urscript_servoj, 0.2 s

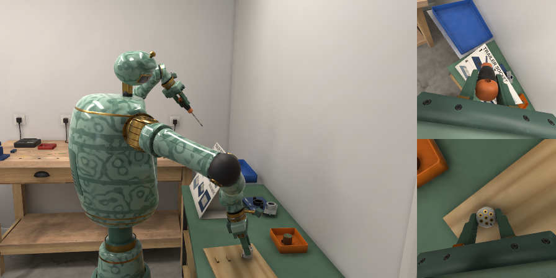R joints 79 65 -118 116 60 -72 -53, 383 -365 44, 28 -20 -94, -57 -82 1, 35. L joints 85 71 -36 130 132 -132 130, 403 328 489, 65 -1 -76, 38 -86 33, 33. Torso joints 430. Base. Camera -240 -1283 686, 43 88 -21, 90 -43 4
servoj([1.3717, 1.1358, -2.0594, 2.0211, 1.0452, -1.2614, -0.9186]) # right
rq_move(174) # right
servoj([1.4830, 1.2325, -0.6219, 2.2729, 2.2998, -2.2991, 2.2723]) # left
rq_move(180) # left
set_torso([0.430])
set_base([0.000, 0.000, 0.0000])

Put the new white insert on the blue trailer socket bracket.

servoj([1.4255, 1.1775, -2.0424, 2.0810, 1.1148, -1.3207, -0.9379]) # right
rq_move(194) # right
servoj([1.4830, 1.2334, -0.6209, 2.2742, 2.2997, -2.2984, 2.2723]) # left
rq_move(255) # left
set_base([0.000, 0.000, -0.0003])
